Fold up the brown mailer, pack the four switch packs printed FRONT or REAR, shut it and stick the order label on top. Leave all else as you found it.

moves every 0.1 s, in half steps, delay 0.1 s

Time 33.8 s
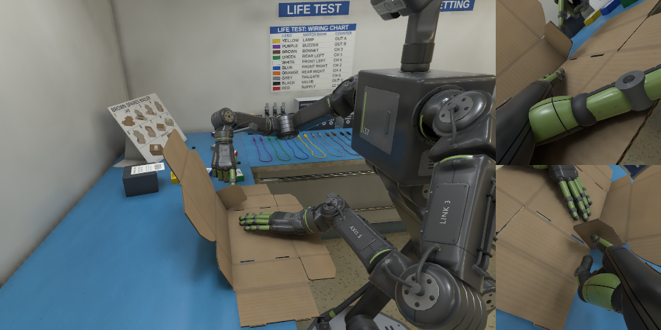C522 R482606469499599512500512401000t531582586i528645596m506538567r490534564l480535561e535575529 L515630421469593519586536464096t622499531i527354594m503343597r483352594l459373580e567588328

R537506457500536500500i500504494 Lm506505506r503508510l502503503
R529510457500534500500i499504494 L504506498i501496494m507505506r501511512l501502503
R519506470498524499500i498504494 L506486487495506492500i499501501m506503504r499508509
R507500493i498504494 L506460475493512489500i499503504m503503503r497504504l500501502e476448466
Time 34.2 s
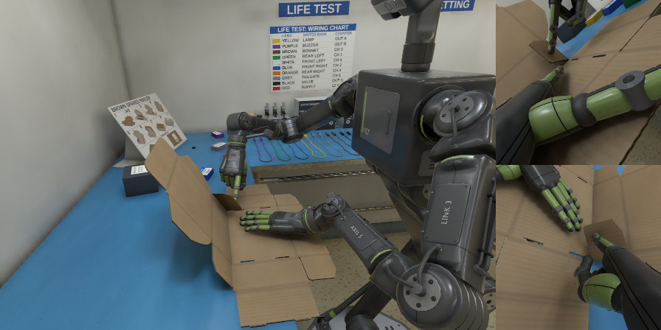C522 R489608460503599512475512404000t531582586i527647593m506538567r490534564l480535561e539579530 L515630420469593519586536464096t622499531i528350589m508345600r484354597l461376584e567588328

R501494524497504501500i499504494 L504438464492516486500i499505507m498500500r495502501l500501500e472426454
R502492553493506503500i501504494 L503424462493516489500i499504505m495500500r497499498l500499498e479418451
R500498568488508504500i502502496 L506420461493518489500r500498498l500498497e487414454
R495504572482510505500i503499501 L507420462493518489500r502498498l499496495e494410456
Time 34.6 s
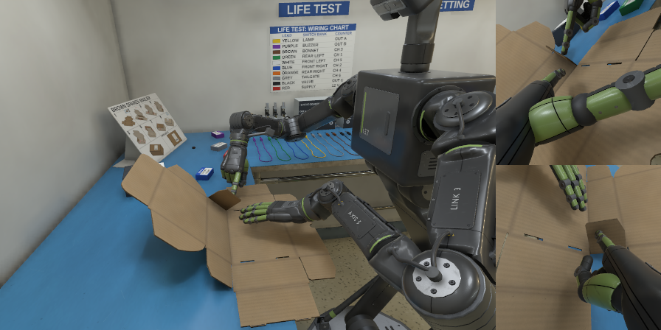C522 R489608466502600508470508405000t531582586i526651587m506538567r490534564l480535561e543579535 L516617413478596517584527452096t622499531i527356596m506346602r480357599l462378587e563575319

R501494569479510508500i501497505 L506422461493518489500m499500500e501410461
R515476562475508510500i500498504 L505422463495516490500e508416465
R530462554472506511500i499498502 L506422461495516490500l500500499e515420469
R536456548473506509500i499498503 L507426462493516489500l500501501
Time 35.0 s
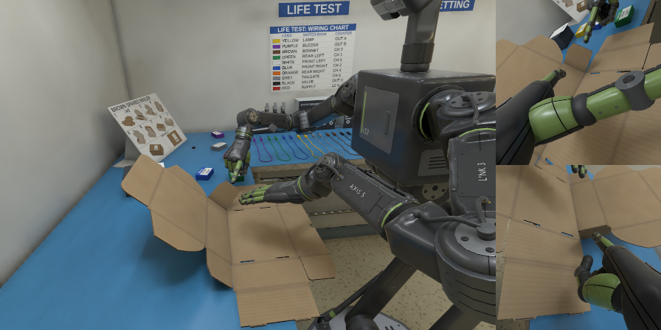C522 R491604481495599488464487408000t531582586i528647593m506538567r490534564l480535561e561574550 L517598403489598514578518440096t622499531i527356597m505346602r482356598l461375582e564552309

R526468530484504507500i499497504 L506450475495512492500l501502502
R511486509 Ll501502502
Ri500498502 L499498497
Ll500500501
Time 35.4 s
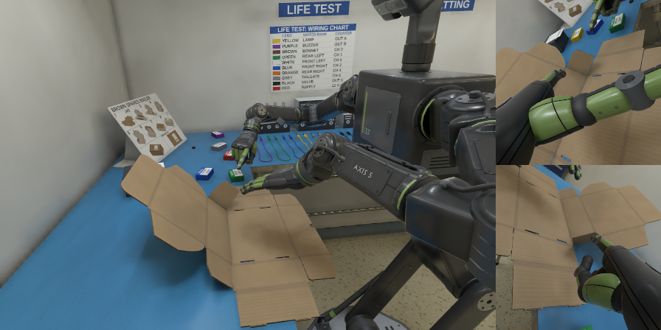C522 R494600485491598481463479410000t531582586i527644597m506538567r490534564l480535561e568570555 L518591400492599513575514435096t622499531i527356597m505346602r482356598l462377585e566546307

hold
hold
R504498500 L506500502l500500499
hold
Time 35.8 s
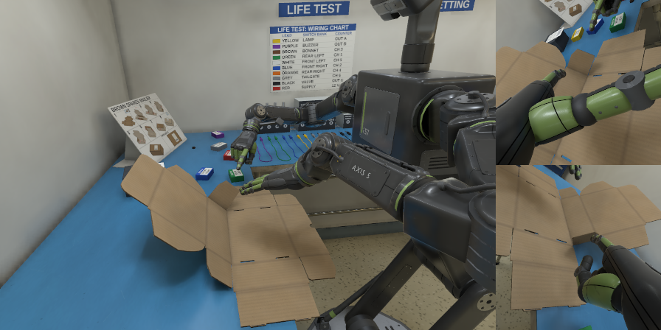C522 R494600485492598481463479410000t531582586i527643597m506538567r490534564l480535561e568570555 L518591400493599513575514435096t622499531i527356597m505346602r482356598l462376585e566546307

Ll499498497
hold
hold
hold
B497501500
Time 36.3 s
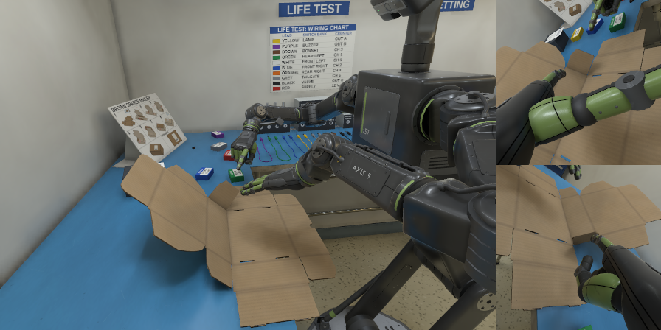C522 R494600485492598481462479410000t531582586i527643597m506538567r490534564l480535561e568570555 L518592401493599513575514435096t622499531i527356597m505346602r482356598l461376585e566546307

B487505498
L506498499 B472511495
R512494496499500502500 B459517493
B451520492
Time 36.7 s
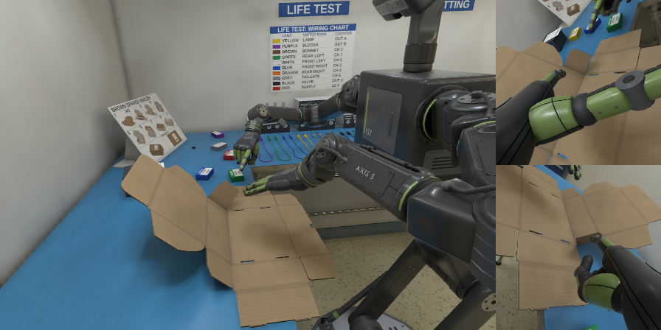C522 R498601485492598481462480410000t531582586i527643597m506538567r490534564l480535561e574569554 L522592400494599513575513435096t622499531i527356597m505346602r482356598l461376584e571546305

B449521491
B455519492
B466514494
B481508497
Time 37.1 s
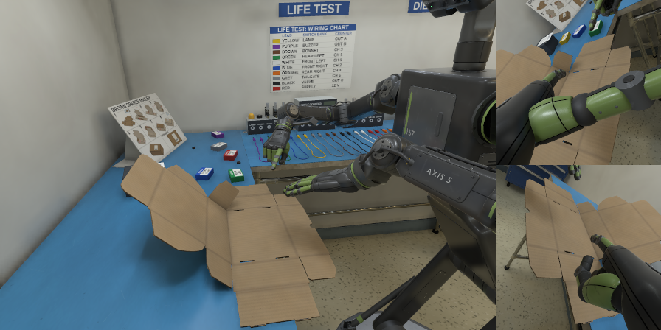C522 R527599479490598481460479411000t531582586i527643597m506538567r490534564l480535561e603570547 L548591394492599513573515433096t622499531i527356597m505346602r482356598l461376584e592546299

hold
R490504505
hold
hold
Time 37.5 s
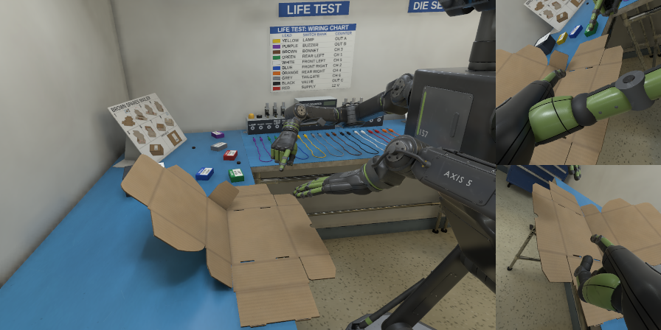C522 R528600479491598481459479411000t531582586i527643597m506538567r490534564l480535561e604570546 L549592394493599513573514433096t622499531i527356597m505346602r482356598l461376584e593546299

hold
hold
hold
hold
